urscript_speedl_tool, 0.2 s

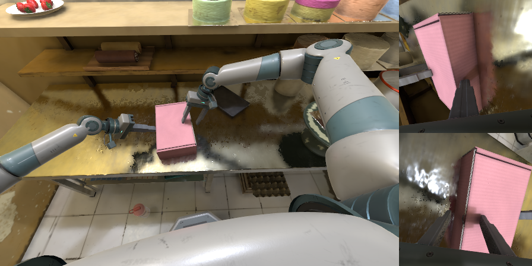R -44 581 487, -37 93 -7, -91 -38 -17, 68. L -235 591 445, 68 62 39, -63 76 -12, 0. Base. Head -12 54. Camera 659, 0 81 58, 100 0 0

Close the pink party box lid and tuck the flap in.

speedl(in_tool([0.000, 0.008, -0.022, 0.00, 0.00, 0.00]), a=5) # right
rq_move(119) # right
speedl(in_tool([-0.007, 0.001, -0.036, 0.00, 0.00, 0.00]), a=5) # left
rq_move(254) # left
set_base([0.000, 0.000, 0.00])
set_head([0.00, 0.00])
